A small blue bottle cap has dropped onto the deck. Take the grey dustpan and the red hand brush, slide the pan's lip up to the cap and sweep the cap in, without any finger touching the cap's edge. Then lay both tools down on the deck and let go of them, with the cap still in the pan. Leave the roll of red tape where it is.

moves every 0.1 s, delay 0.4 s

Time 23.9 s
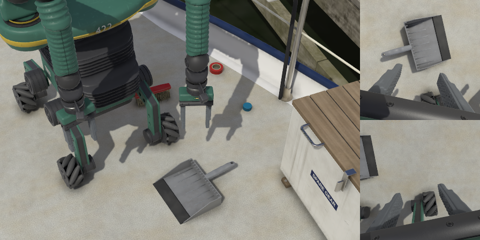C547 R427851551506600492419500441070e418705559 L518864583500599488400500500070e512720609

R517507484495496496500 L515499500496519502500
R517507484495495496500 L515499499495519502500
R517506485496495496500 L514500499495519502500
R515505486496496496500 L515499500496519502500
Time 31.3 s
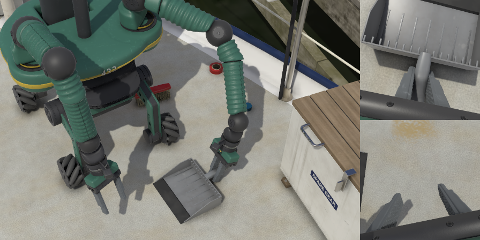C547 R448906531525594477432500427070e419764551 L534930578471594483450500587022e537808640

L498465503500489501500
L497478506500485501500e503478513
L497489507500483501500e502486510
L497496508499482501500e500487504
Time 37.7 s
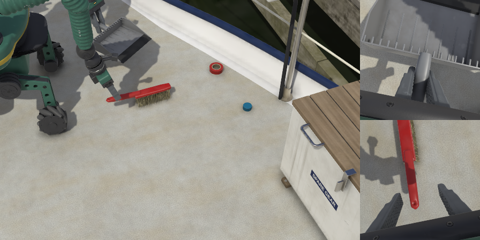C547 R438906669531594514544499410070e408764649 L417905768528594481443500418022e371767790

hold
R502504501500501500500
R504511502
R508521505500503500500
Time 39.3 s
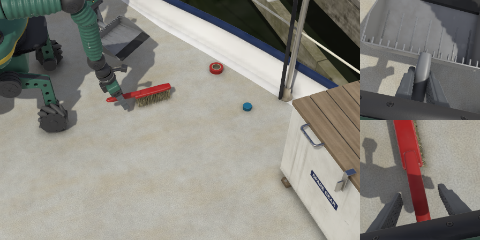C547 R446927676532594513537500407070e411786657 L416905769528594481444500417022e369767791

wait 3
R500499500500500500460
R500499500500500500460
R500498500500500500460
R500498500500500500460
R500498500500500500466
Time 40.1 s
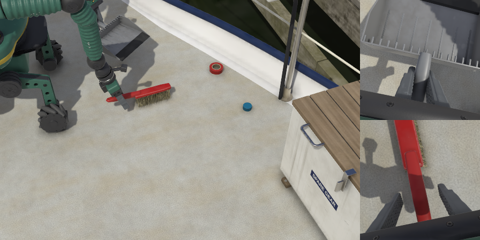C547 R446927676532594513537500407070e411786658 L416905769528594481444500417022e369767791

hold
R500499500
hold
R500496500 L500498498
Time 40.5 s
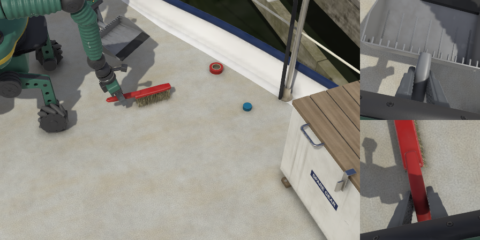C547 R446927676532594512537500407022e411786658 L416905769528594481444500417022e369767791

R500490500 L501499496
R503480497500499499500 L502502491
R507470494501496499500 L503504485
R513471487501491499500 L504507478
R522481478501487499500 L505510472
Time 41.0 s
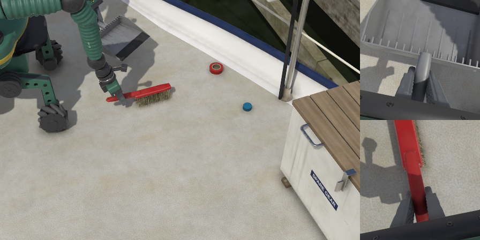C547 R446926676531594512537500407022e411785658 L416905769528594481444500417022e370767791

R527491472501484499500 L506512468
R529496469501482499500 L507513465
R529498469501482499500 L507513465
R530498469501483498500 L506513466499501499500
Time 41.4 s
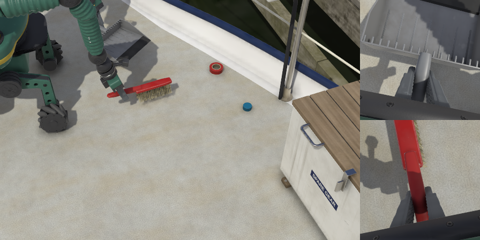C547 R448917673530594514543500410022e411777653 L417907764528594481444500417022e375769786

R528497471501484498500 L506511469
R526497473501485498500 L505509474
R521497478500488498500 L503506482
R514498485500493498500 L502503488
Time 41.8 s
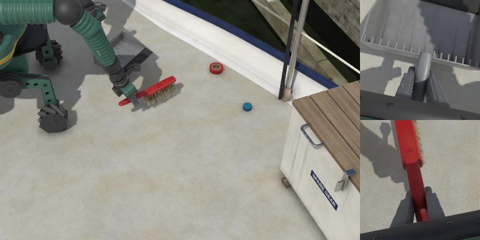C547 R460916661524594522565501424022e412781630 L419914750528594481444500417022e384774774

R508497492501497498500 L501500494
L500499497
hold
hold
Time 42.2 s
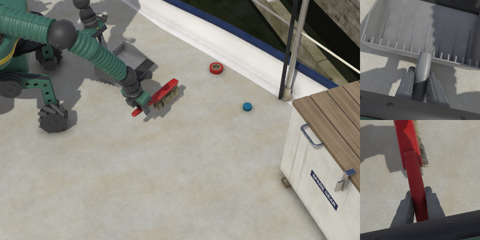C547 R470916650519594527580501441022e409791615 L421919739528594481444500417022e389778764

R500497501501499499500
hold
hold
hold
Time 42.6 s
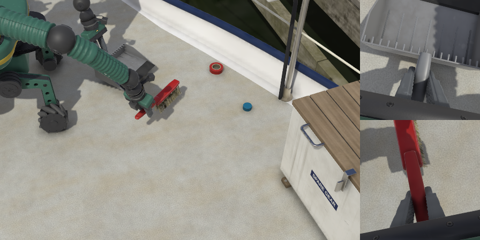C547 R472915648520594528582500443022e408793613 L422920737528594481443500418022e390779763

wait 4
B501498501
B505494503
B512488505
B518481507
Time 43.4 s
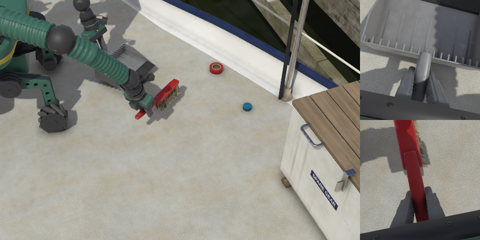C547 R472915648520594528582500443022e408793613 L421920737528594481443500418022e390779763

B524474509
B529468511
B534464513
B538460515
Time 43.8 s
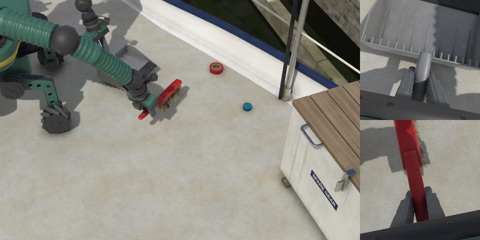C547 R476915647519594528583500444022e411793612 L425920736529594481444500417022e392779762

B541457517
B544454518
B547451518
B548450518
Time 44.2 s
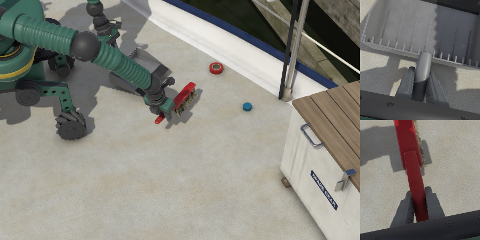C547 R493915641518594529585500447022e428793604 L439920728529594482447500415022e404779754

B548450519
B547450519
B545452518
B543454517
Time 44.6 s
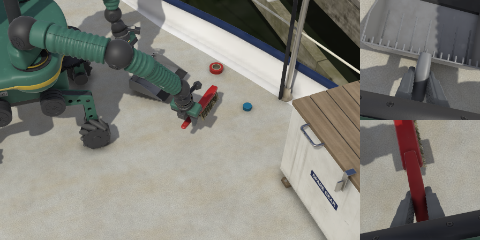C547 R519915635517594530588500452022e455793595 L460920718530594484452500412022e423779743

B541457516
B537461514
B532466513
B527471511
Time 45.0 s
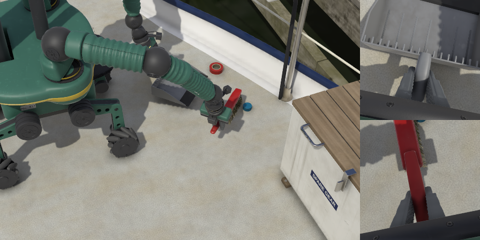C547 R545916629515594531590500457022e484793586 L482920710531594486457500410022e444779731

B522477508
B516483506
B510489504
hold
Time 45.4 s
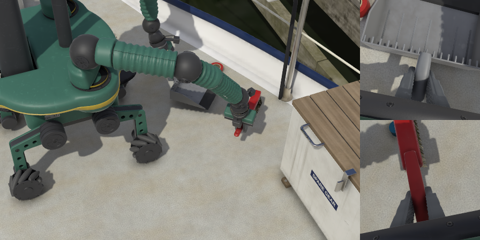C547 R566915626513594532592500461022e508793580 L499920704531594487461500408022e461779724

hold
hold
hold
hold
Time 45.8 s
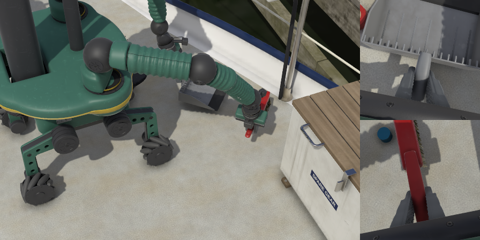C547 R574916625513594532593500462022e519793577 L506920702532594487462500407022e469779720

hold
R500499500 L501502500
R501501501 L503508499500500500500
R502505503 L507516497
R504508504 L512520496501500500500
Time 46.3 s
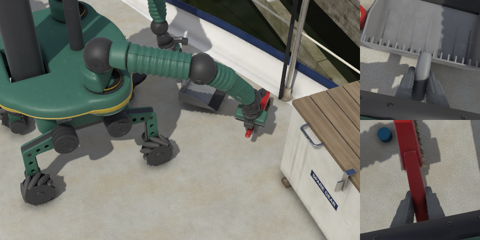C547 R574915625513594532593500462022e519793577 L506920702532594487462500407022e470779720

R504512505 L517518493
R505513505 L523511491500500500500
R505513505 L525503490
R505510504 L524499491
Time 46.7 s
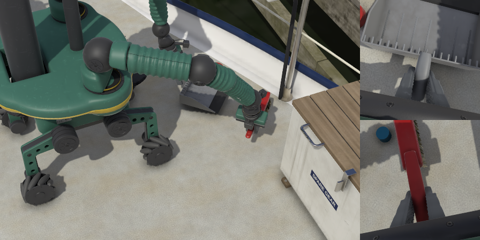C547 R575917626513594532593500462022e519795578 L507924701531594487462500407022e471783719

R503506503 L519498493
R500503503 L514497495501500499500
R491500508 L507497497501500500500
R479498516
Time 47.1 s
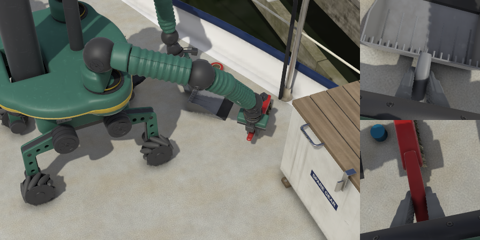C547 R577923628513594532593500463022e518803581 L516930698529595488462500407022e474790713

R466496525 L499498500500500501500
R456496531 L499498500501500501500
R451495534500499501500 L499499501501500501500
R450494532
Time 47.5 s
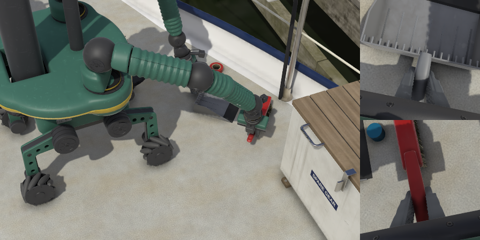C547 R576926630513594532593500462022e518806583 L522930695529595489462501407022e476791709

R451494527
R454494520 L499498500
R463496515
R474498511
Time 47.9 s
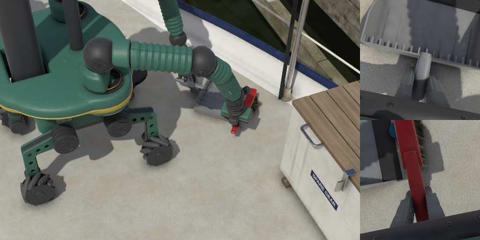C547 R560926642514594532592499462022e520795592 L522930695528595489462500407022e476791709

R486498506
hold
hold
hold
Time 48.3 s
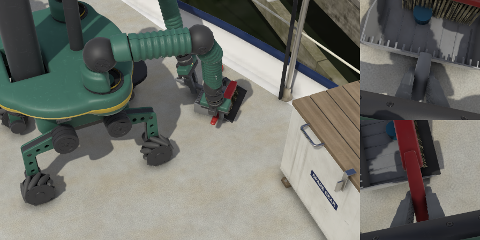C547 R541924651513594531593500462022e518787606 L522930695528595489463500407022e476791708

R501492500 L500499500
R504486499 L500500500
R512479495501500499500 L500501500501500500500
R521477490 L499501501
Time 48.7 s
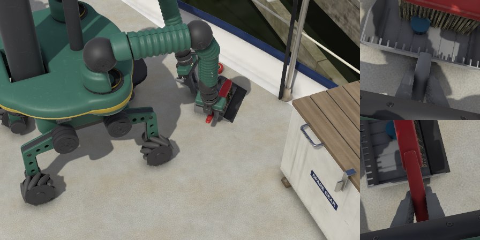C547 R538924652512594531593500463022e517786609 L522930695528595489463500407022e476791708

R533483484 L499501501501500500500
R541493479 L499501501
R545499475500501500500
R546501474
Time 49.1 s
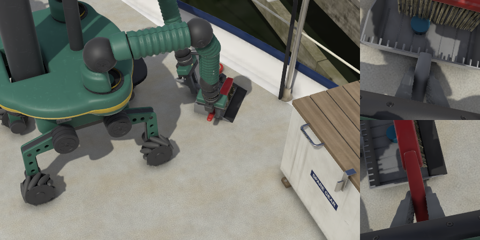C547 R540920651513594531593500463022e518782607 L522930695529595489462500407022e476791709

R545502475500501499500
R543505476
R533513482
R522521489
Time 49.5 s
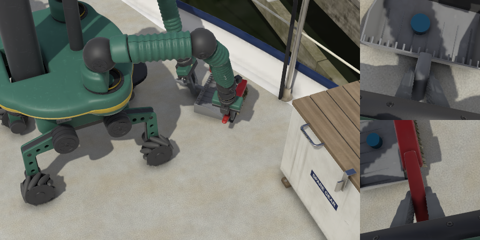C547 R555917643512595530593500463022e520784594 L522931695529595488462500407022e476792709

R510520495500500499500
R503514498
R500506500
hold
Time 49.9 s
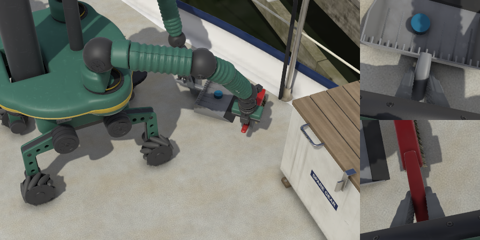C547 R572920633511595530593501463022e520797585 L522931695529595488462500407022e476792709

hold
hold
R498502500497500501540 L500500501501500501540
R498502500497500501540 L500500501501500501540
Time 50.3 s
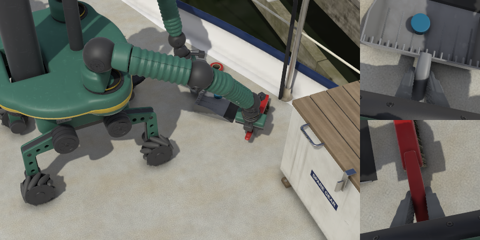C547 R575927632513594532593500463022e518807585 L522931695529595489462500407022e476792709

R498501501498500501540 L500500500501500501540
R500498500499501500530 L501498500500500500527
L501498500500500500500
L500498500
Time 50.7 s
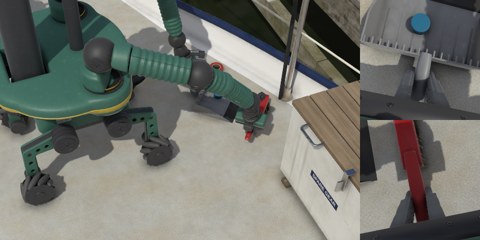C547 R575927632513594531593500463026e518806585 L521931696529595489462500407029e476792709

R499495499 L499495500
R498489498 L497489501
R498478494 L494479502
R496466489 L490466503
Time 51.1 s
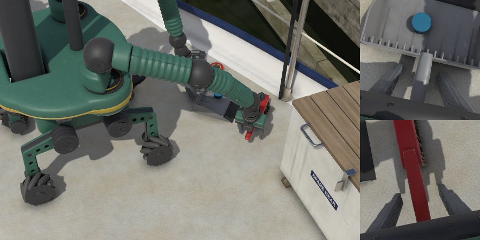C547 R575928632512595529592500462070e518807587 L522931696528595489462500407070e476793709

R494455485 L486456505
R493448484 L484449506
R493448484 L484448506
R493451484 L485451505
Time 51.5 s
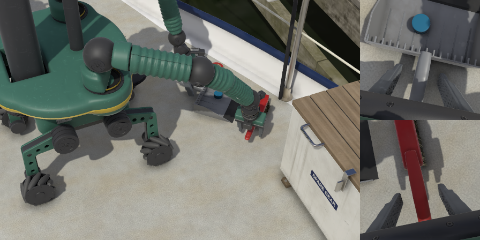C547 R574924631512595529592500462070e519801585 L520927696528595489462501407070e476788709

R494460487 L488461504
R496472492 L492473503
R498484496 L495485502
R499493498 L498493501
